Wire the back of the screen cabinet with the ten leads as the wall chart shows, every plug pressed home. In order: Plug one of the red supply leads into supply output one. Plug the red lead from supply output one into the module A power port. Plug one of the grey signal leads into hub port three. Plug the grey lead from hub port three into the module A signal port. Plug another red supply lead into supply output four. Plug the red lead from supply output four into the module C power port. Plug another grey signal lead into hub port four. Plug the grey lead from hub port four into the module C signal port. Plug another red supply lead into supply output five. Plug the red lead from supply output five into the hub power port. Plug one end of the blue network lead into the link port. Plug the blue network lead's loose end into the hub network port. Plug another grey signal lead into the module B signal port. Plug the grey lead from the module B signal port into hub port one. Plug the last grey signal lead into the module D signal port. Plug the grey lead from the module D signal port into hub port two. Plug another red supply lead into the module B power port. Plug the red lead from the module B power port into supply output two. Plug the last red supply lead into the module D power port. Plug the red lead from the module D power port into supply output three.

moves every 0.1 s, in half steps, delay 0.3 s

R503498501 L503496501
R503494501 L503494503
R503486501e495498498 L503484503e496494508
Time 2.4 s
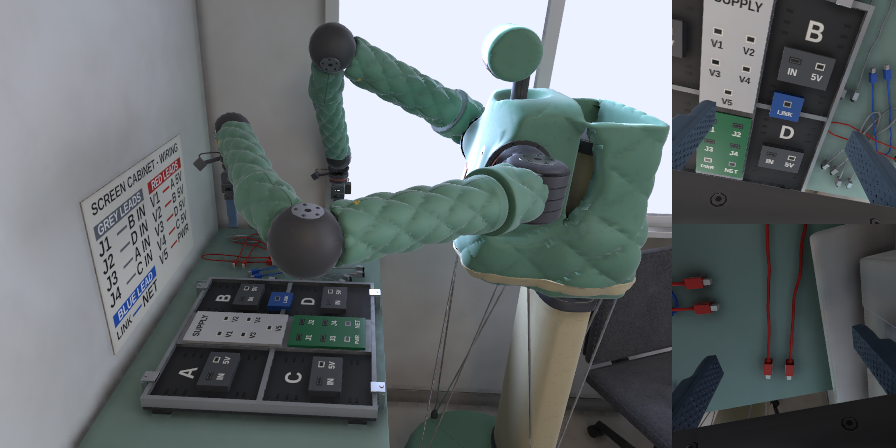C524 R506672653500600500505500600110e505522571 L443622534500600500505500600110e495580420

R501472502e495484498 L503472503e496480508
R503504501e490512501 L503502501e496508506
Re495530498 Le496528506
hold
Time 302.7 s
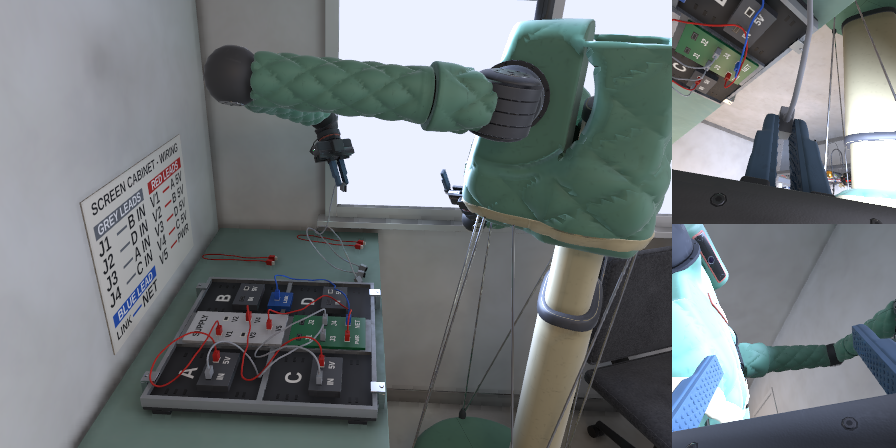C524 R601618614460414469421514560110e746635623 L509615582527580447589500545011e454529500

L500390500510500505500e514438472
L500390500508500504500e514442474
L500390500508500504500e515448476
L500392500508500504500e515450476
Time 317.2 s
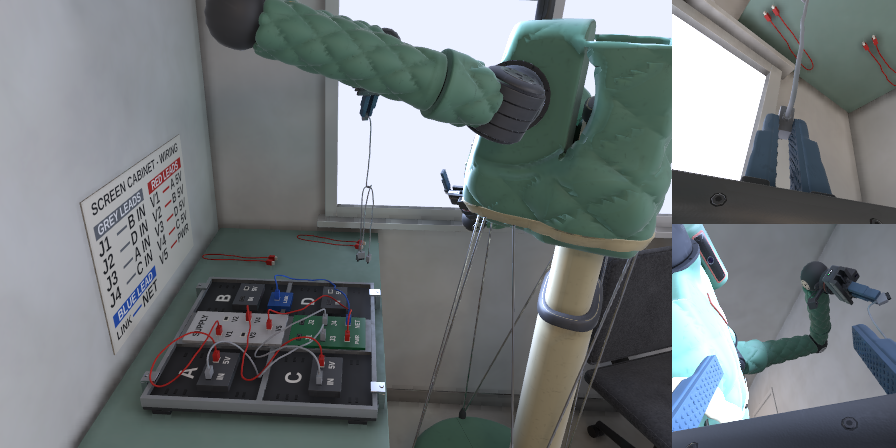C524 R601618614460414469421514560110e746635623 L525573610482590539409500459011e460503490

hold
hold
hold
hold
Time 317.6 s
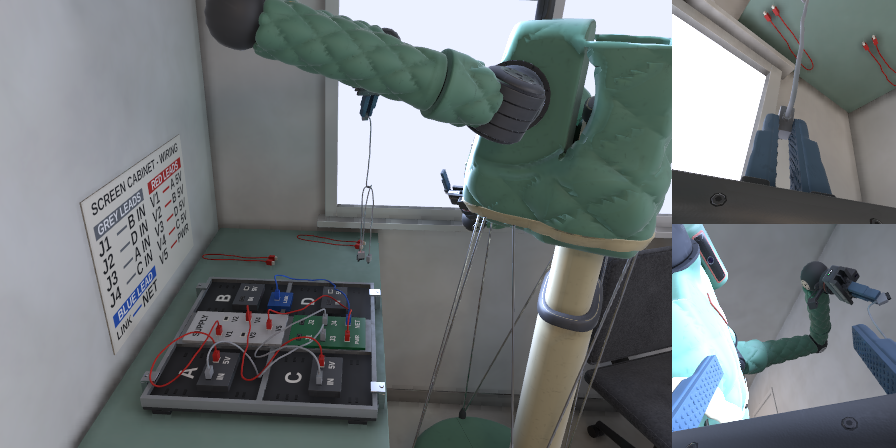C524 R601618614460414469421514560110e746635623 L525573610482590539409500459011e460503490

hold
L505500496500512500500
L509504495500526500500
L514510491502540499500
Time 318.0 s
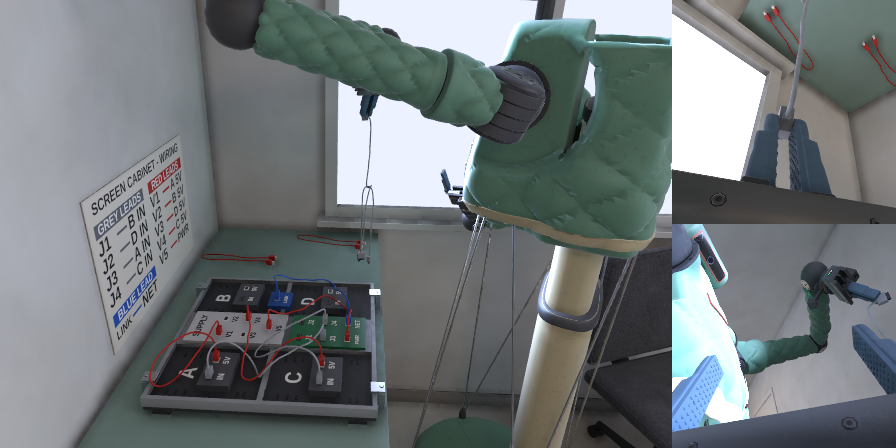C524 R601618614460414469421514560110e746635623 L525573610482590539409500459011e460503490

L516512490502548499500
L515512488501548497500
L512510492499538498500e496524476
L509518495500524500500e496518489
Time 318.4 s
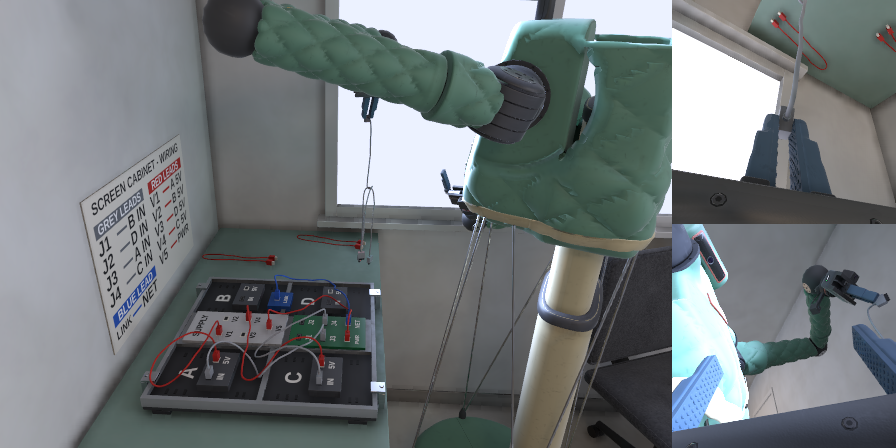C524 R602618614460414469421514560110e746635623 L527574609491590542402500479011e459506487

L503524497
L493530498500498500500
L482530498
L465528497500494500500
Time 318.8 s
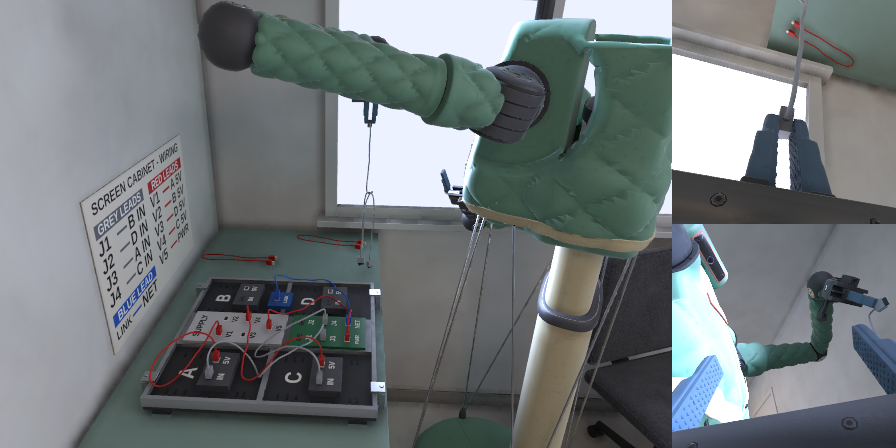C524 R601618613460414469421514560110e746635623 L529578608501590543400500502011e458511482

L454528495500490500500
L447528493500490500500
L447528495501490502500
L446530496501488502500
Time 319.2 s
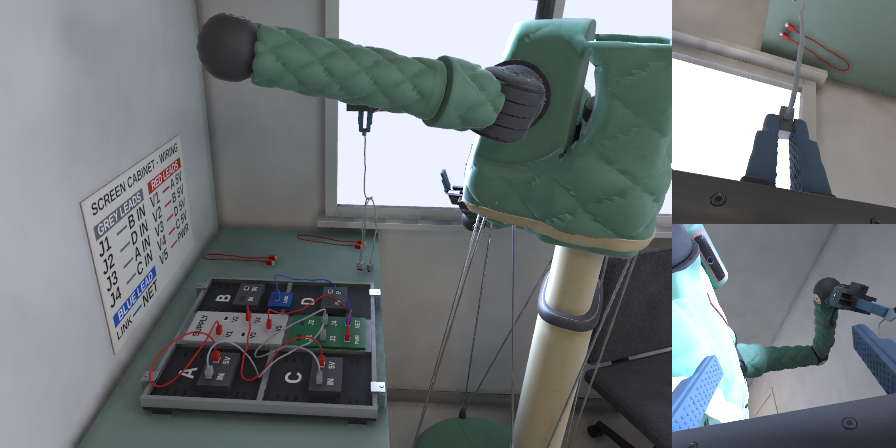C524 R602618614460414469421514560110e746635623 L523584608500590543400500499011e457516480

L446534496500484500500e501522478
L439540496500480500500
L435544497501476502500
L433548496501474502500
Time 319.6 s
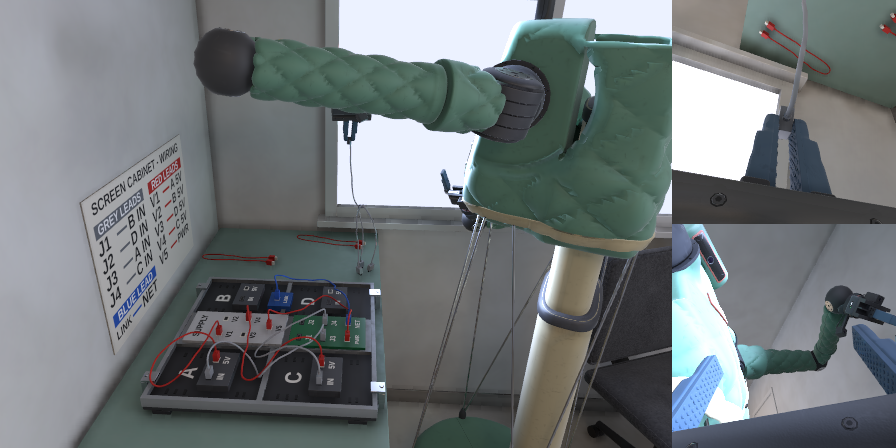C524 R601618613460414469421514560110e746635623 L512591607496590543400500491011e457522475

L432550494500474500500
L434550493500474500500
L434550493500472500500
L437550495501472502500
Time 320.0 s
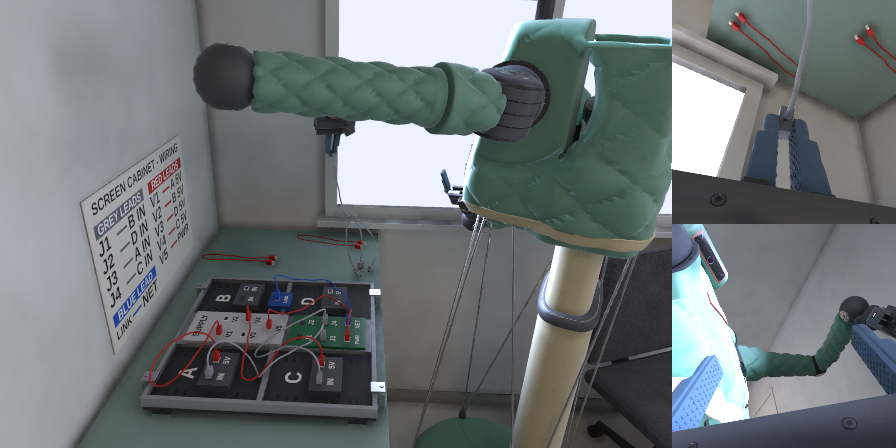C524 R601618614460414469421514560110e746635623 L498601607489590542403500474011e457528470

L439554494501472502500e499530503
L439556494501470502500
L440558493500470500500
L440558493500470500500
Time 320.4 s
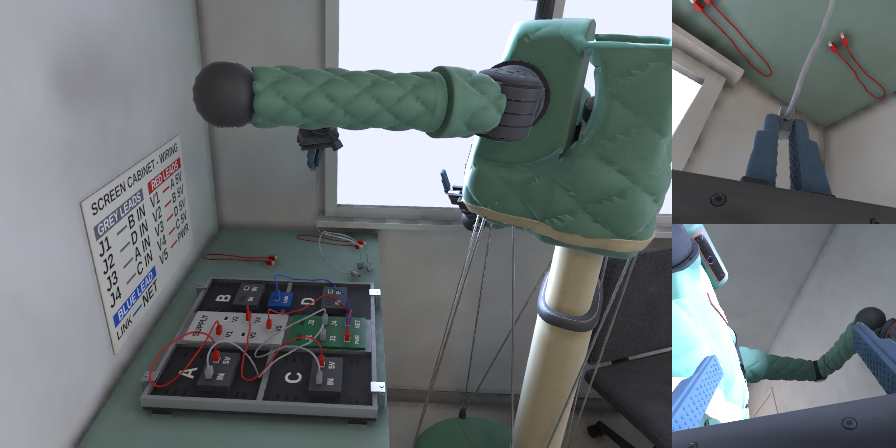C524 R601618613460414469421514560110e746635623 L484612606482590539410501456011e457535468

L440558491501470502500
L444558492501472502500
L446560491500472500500
L451552492500472500500
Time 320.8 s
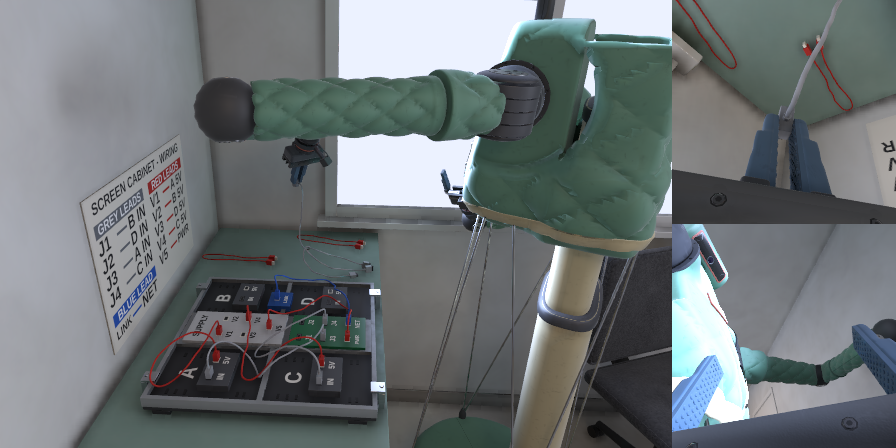C524 R601618614460414469421514560110e746635623 L473623605475590535420501440011e457541468

L455548492498472501500
L459546493499474503500
L461546492501474502500e498524518
L463544492500476500500
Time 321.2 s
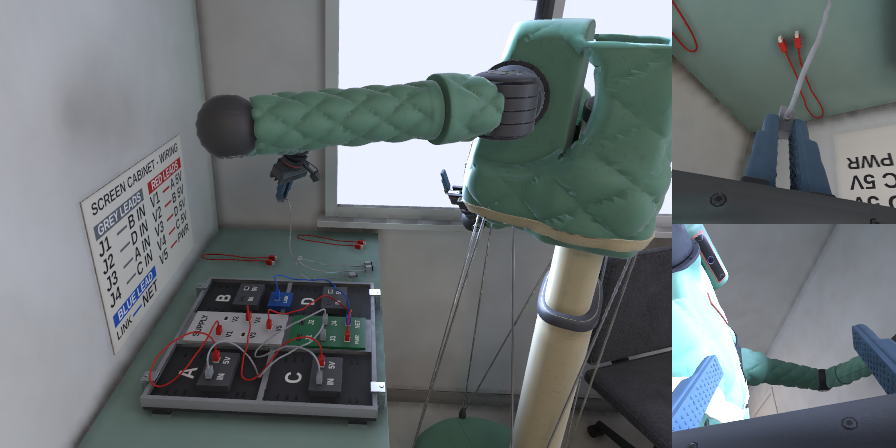C524 R601618613460414469421514560110e746635623 L460637603468590528435501424011e457549469

L468534494500480500500
L482520496500488500500
hold
hold
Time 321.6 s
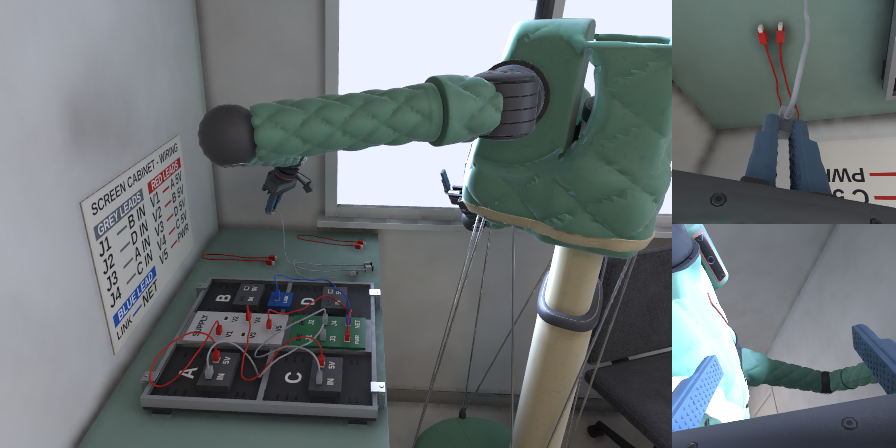C524 R601618614460414469421514560110e746635623 L452646602463590522449500414011e456554472

hold
hold
hold
L501498504
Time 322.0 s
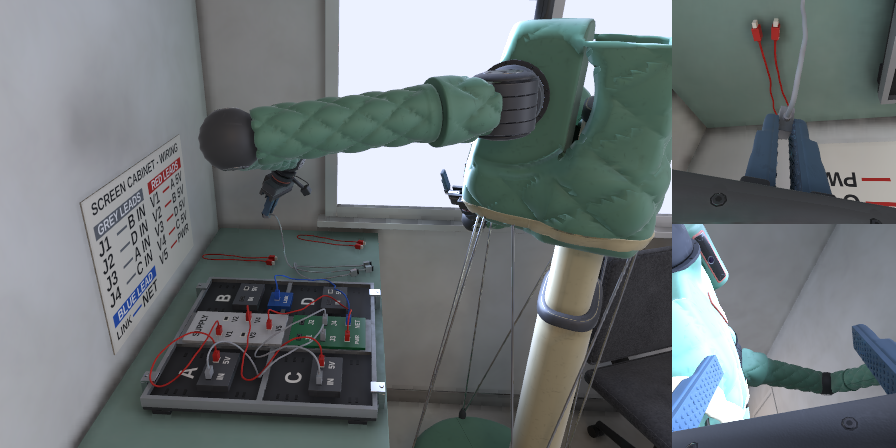C524 R601618613460414469421514560110e746635623 L450648601462590521453500412011e456556472

hold
L503496501
hold
hold
L491512510501500502500
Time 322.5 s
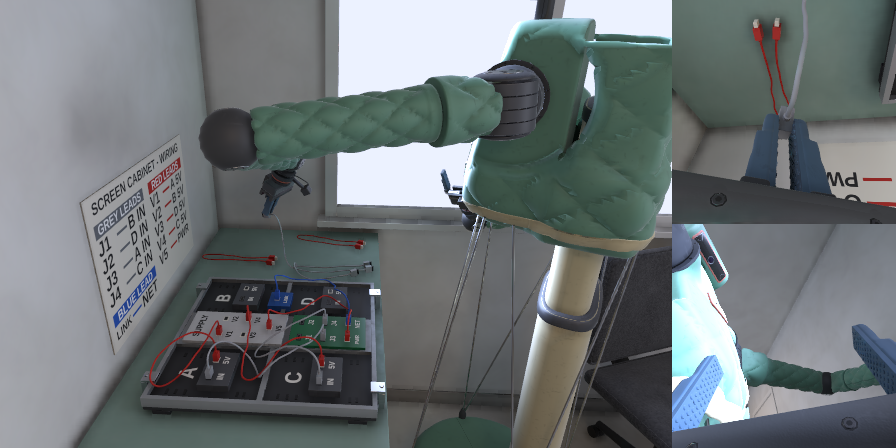C524 R601618614460414469421514560110e746635623 L450648602462590521453500412011e456556473

L476528523501502504500
L464546536501504504500
L456552543502504506500
L453558546504504505500
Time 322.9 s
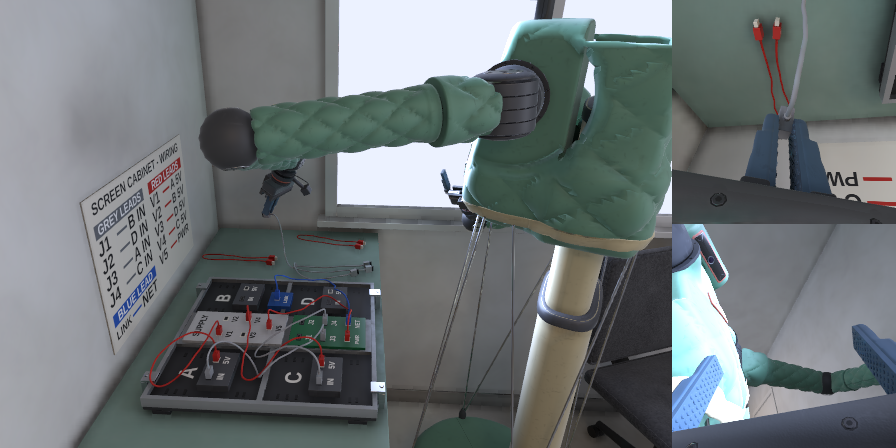C524 R601618613460414469421514560110e746635623 L450649602462590521453500412011e456556474

L453558546504504505500
L452558544504504505500
L452558544505504507500
L453556546505504507500e502532561
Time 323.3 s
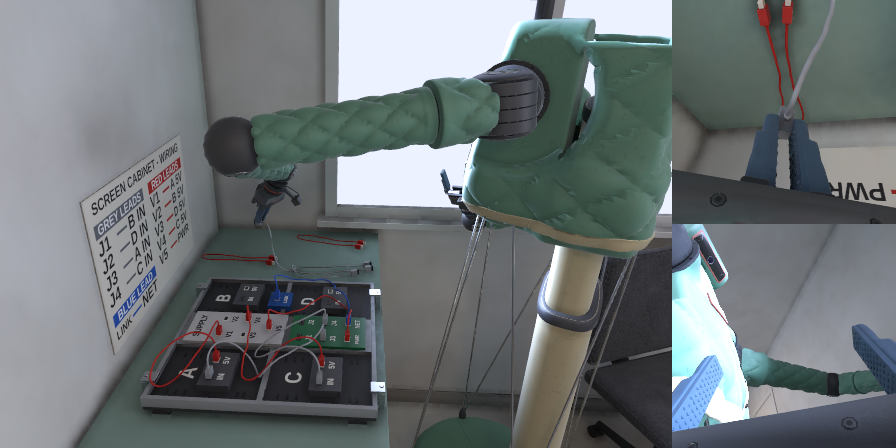C524 R601618614460414469421515560110e746635623 L441660611460589523450500413011e455562482

L451556549504504505500e504536566
L454544550502504506500e505530564
L460536548502504506500
L466526548504506505500
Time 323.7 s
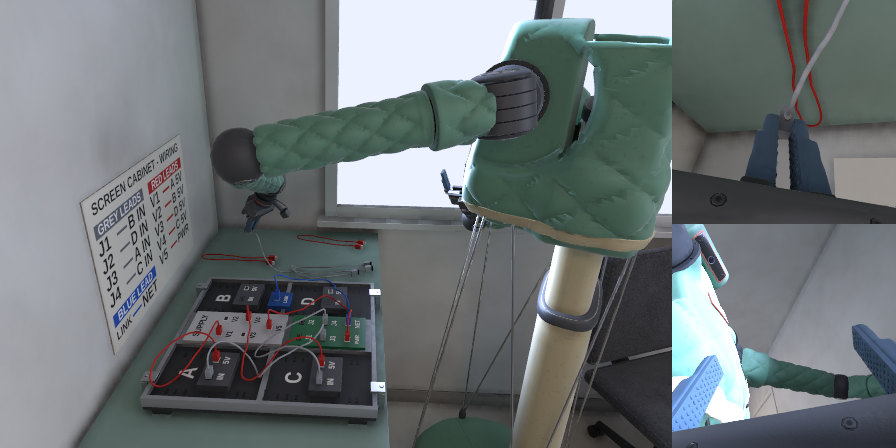C524 R601618613460414469421514560110e746635623 L430673620458587526448500415011e456570493

L471516544
L473508543501504504500
L476506546501504504500
L476504546501504502500
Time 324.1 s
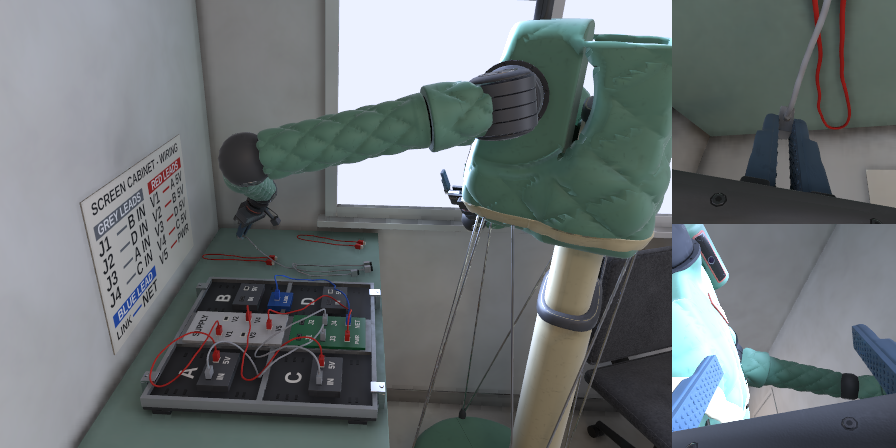C524 R601618614460414469421515560110e746635623 L421682631456585528445500416011e457575504

L476502546503504501500
L474502547503504503500
L476504546503504503500
L477502548501504502500
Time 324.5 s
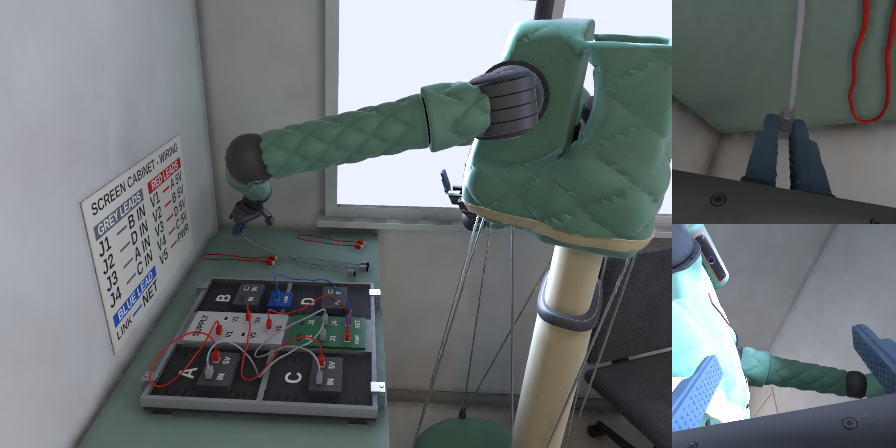C524 R602618614460414469421514560110e746635623 L416684641456584530443499418011e458577514

L473500545501504502500
L475500545503504503500
L478500540503504503500
L489498523
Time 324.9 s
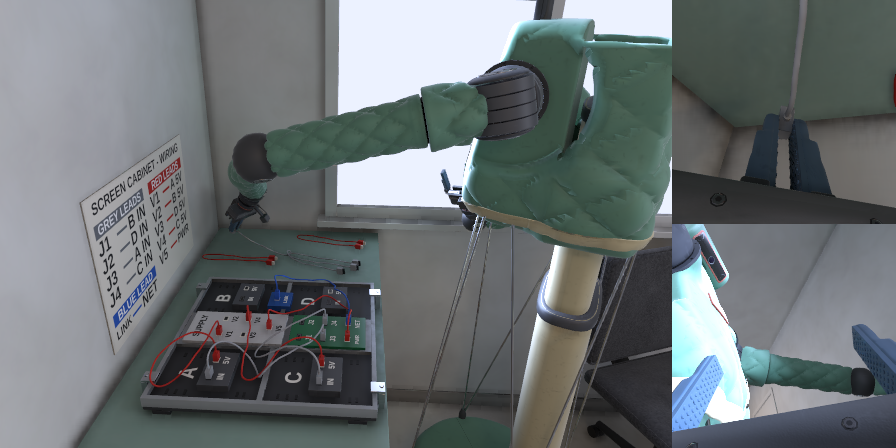C524 R601618614460414469421515560110e746635623 L411685651456583533440500420011e460580524

hold
hold
hold
hold
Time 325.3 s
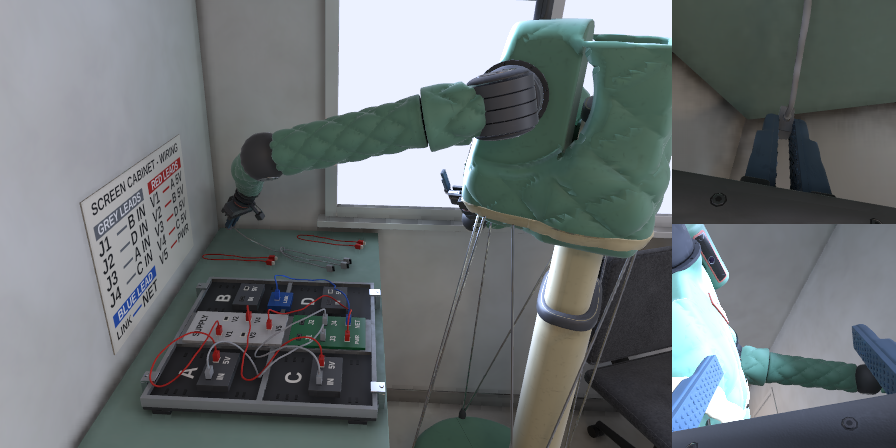C524 R602618614460414469421515560110e746635623 L406686659455583535438500421011e463582532

hold
L501498496
hold
hold
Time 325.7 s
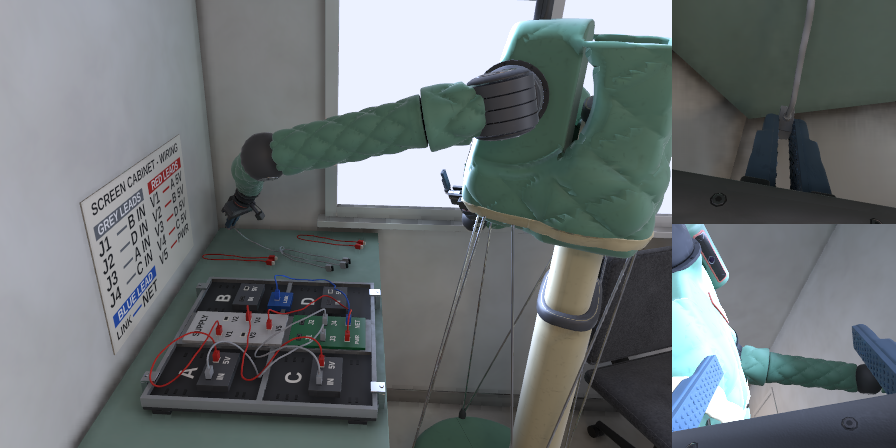C524 R602618614460414469421514560110e746635623 L406686659455582535438500421011e463582532

hold
L512510485503494503500
L521524476506490506500
L526534472507488508500e507530489
L522530479505490507500
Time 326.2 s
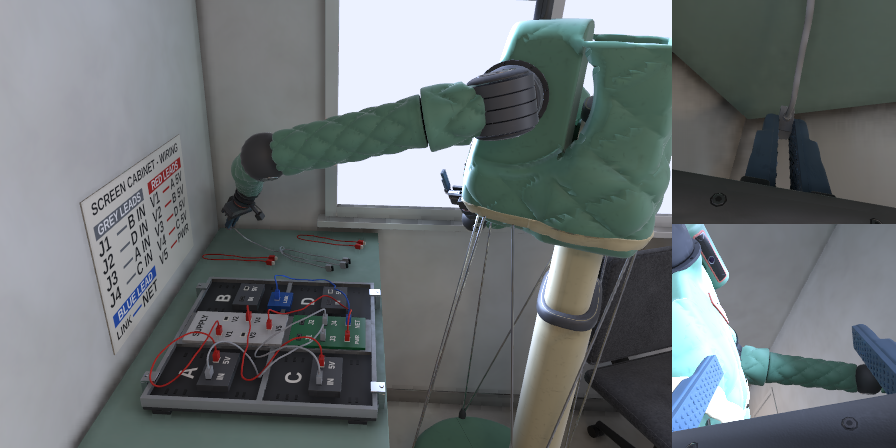C524 R602618614460414469421514560110e746635623 L406686659455582535439500421011e463582532

L514530487
L506530494501498502500
L501516497
L501504497
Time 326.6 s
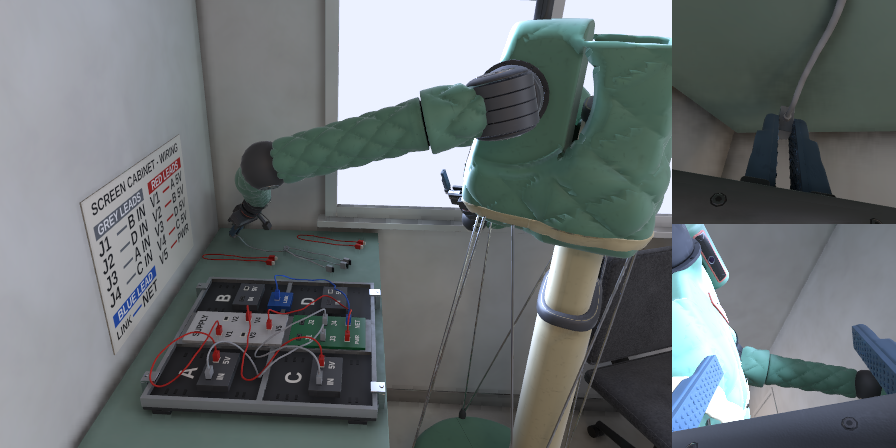C524 R602618614460414469421514560110e746635623 L411693654449579534445500417011e463586528

hold
hold
L501502497500500500510
hold
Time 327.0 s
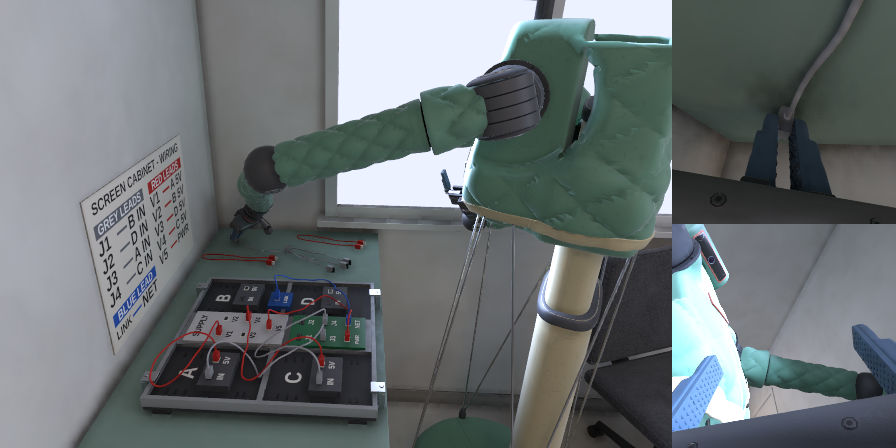C524 R602618614460414469421514560110e746635623 L411696654448578534445500416011e464589529

hold
hold
hold
hold
hold
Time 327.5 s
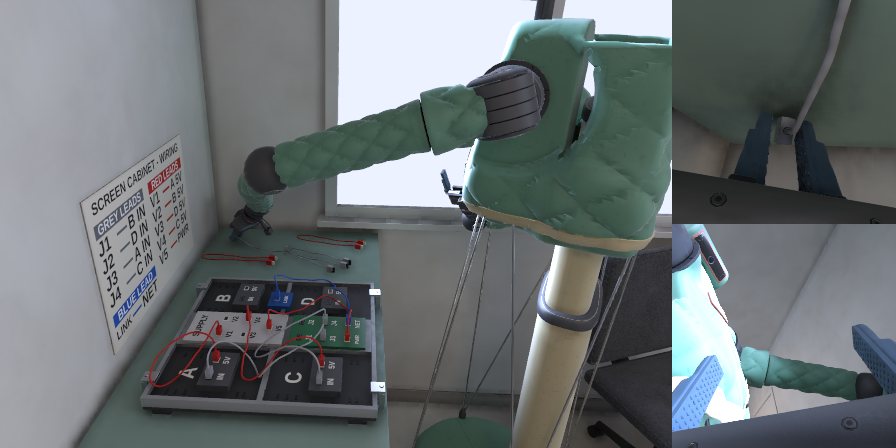C524 R601618614460414469421515560110e746635623 L411696654448578534445500416021e464589529

hold
hold
L509480490
L520460485
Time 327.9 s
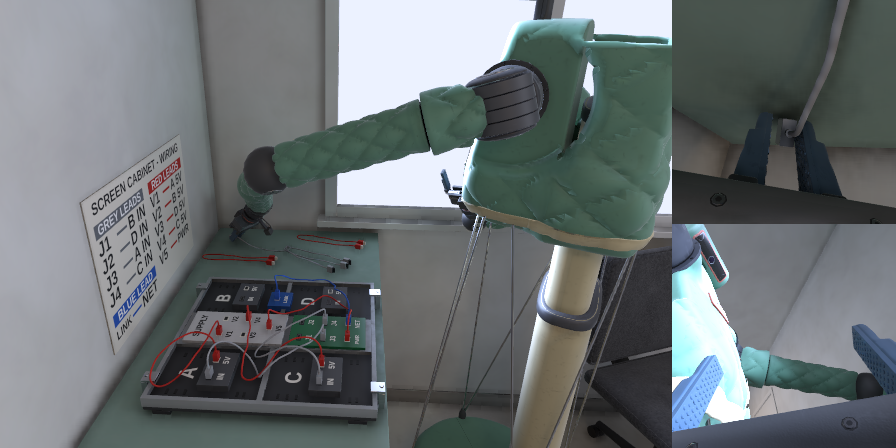C524 R602618614460414469421514560110e746635623 L411696654448578534445500416021e464589529

L527440480
L529432479
L529412479
L529398479502504499500
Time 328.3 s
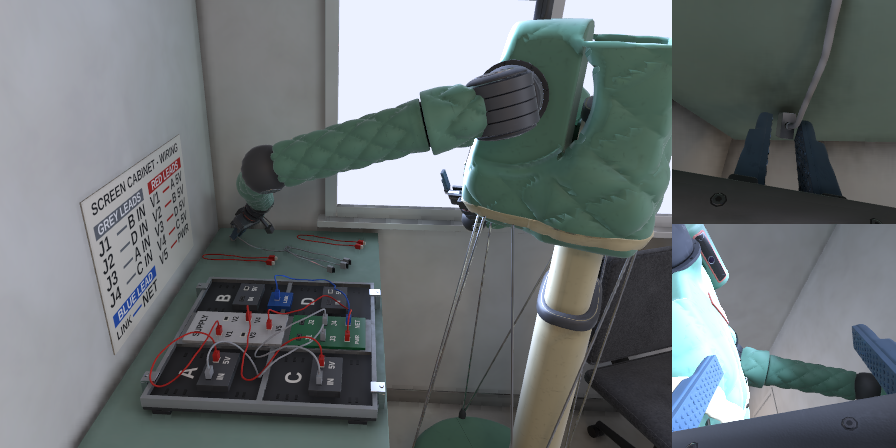C524 R601618614460414469421515560110e746635623 L412694653448578534445500416021e463587526

L536404481510522503500
L543424483522542509500
L548442481528558514500
L554444479531566515500
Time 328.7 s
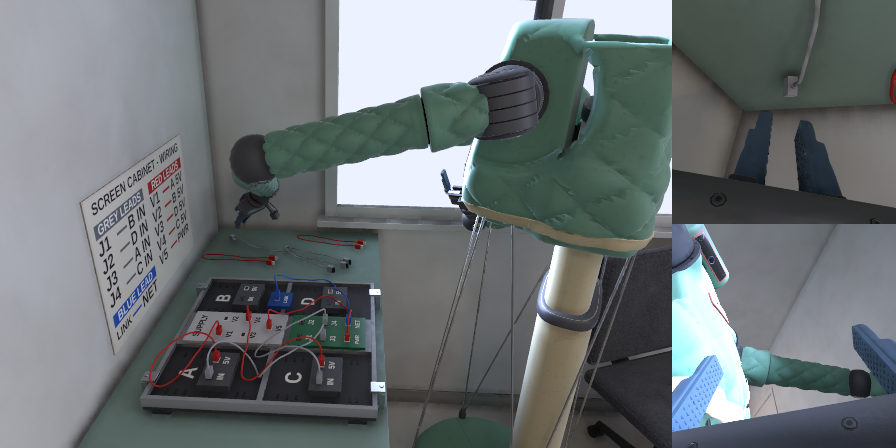C524 R602618614460414469421514560110e746635623 L418676649448578535444500417021e459578517

L559444480531568517500
L560446479529568517500
L566448477526570521500
L568448476522570522500
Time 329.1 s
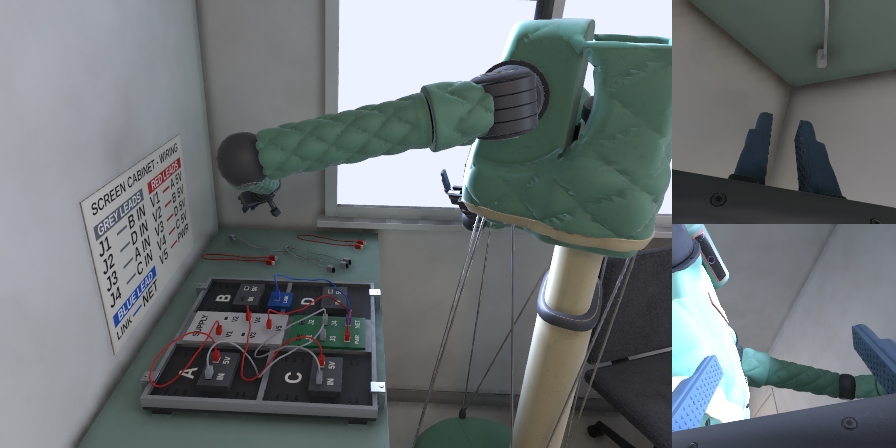C524 R602618614460414469421514560110e746635623 L428663646460566564418506443021e456573496

L570456471518572521500
L573462466516574522540
L574474464512574521540
L577484459507574521540
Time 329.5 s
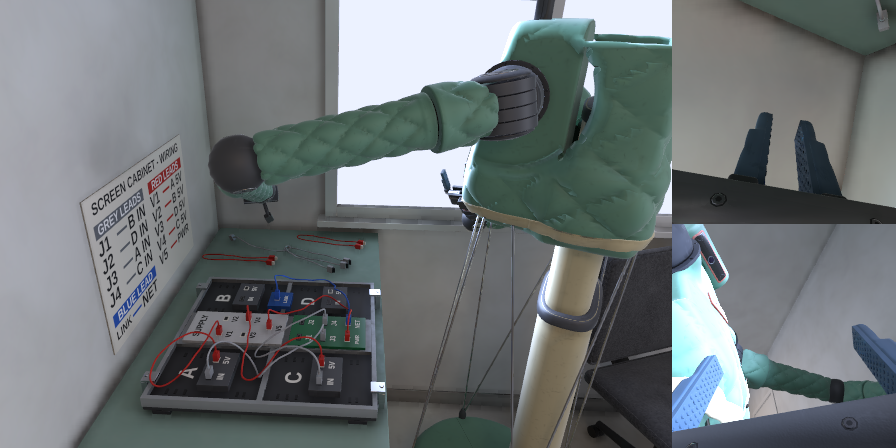C524 R601618613460414468422514560110e746635623 L440652642488548587401500487021e457570481

L577496459503574520540e489442540
L576508457499576522523
L572518456495576521500
L565526456491574518500
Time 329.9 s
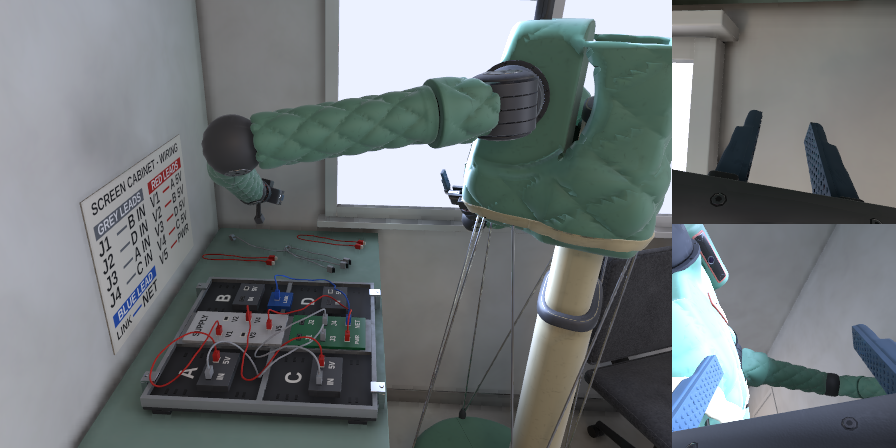C524 R601618613460414469421514560110e746635623 L455647635526542587408484535048e455559479

L565532454487576517500
Re492506503 L560536454484576516500e496490586
L556540453483574517500e500508585
L551542453480574515500e503522582
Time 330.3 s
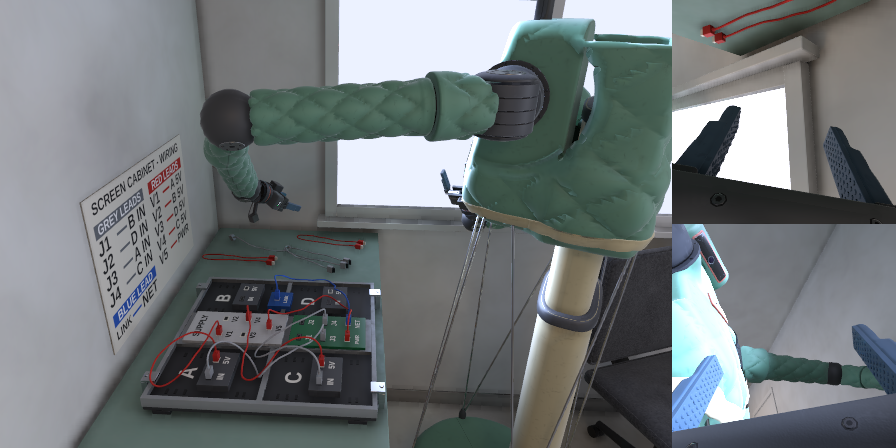C524 R601618613460414469421514560110e746635623 L468649627555548568435475571071e454549489

L547536454477572514500e505526587
L544536455475570513500e508534584
L539536459475568513500e512524595
L532538464476558510500e514528588
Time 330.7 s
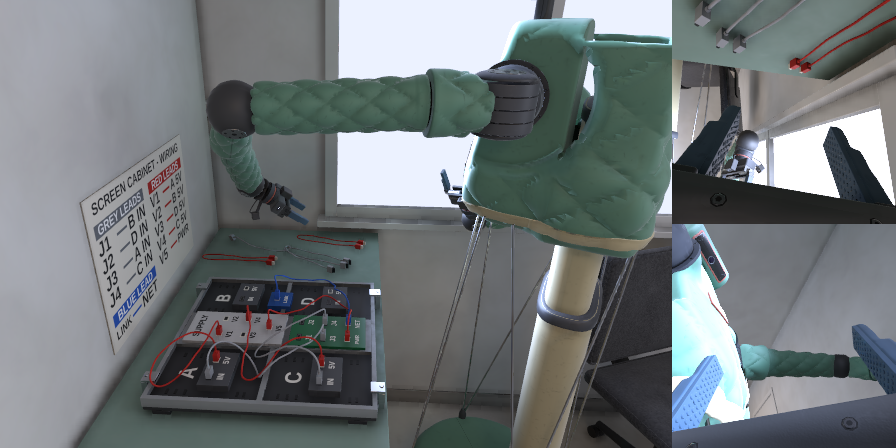C524 R601618614460414469421514560110e746635623 L481658617575562522488480597071e453548504

L517542477484536508500e512544553
L510546486
L502528493
L501510496
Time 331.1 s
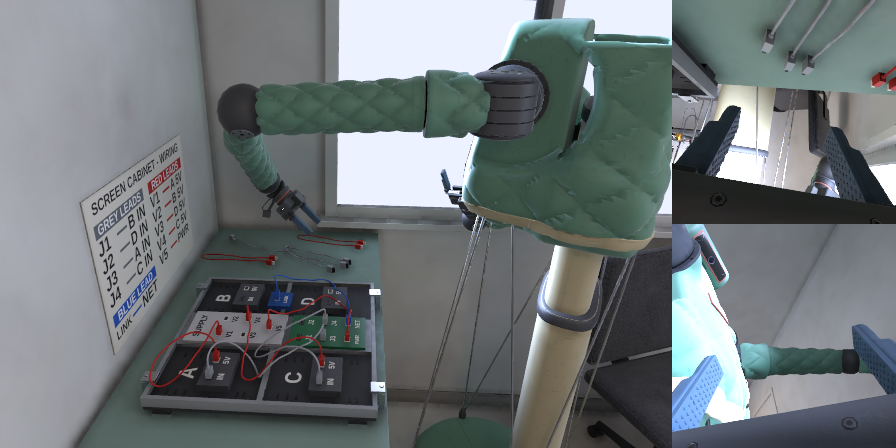C524 R601618614460414469421514560110e746635623 L488666609570568478533497594071e455552520

hold
hold
L510512492500504500460
L520530485500508500460
